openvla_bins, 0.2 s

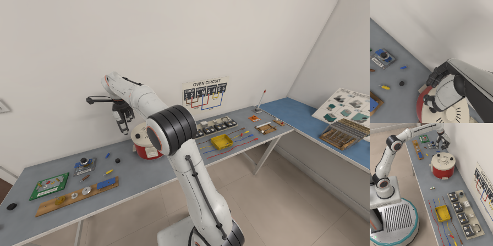R -355 43 729, 15 93 33, -50 -21 84, 34, tips 22 39 176, 34 94 178, 9 95 178, -14 57 94, -30 55 85. Camera 682, 0 -79 -61

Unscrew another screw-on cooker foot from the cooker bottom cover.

140 116 134 133 166 149 65 128 128 128 128 128 128 128 128 128 128 128 128 128 128 128
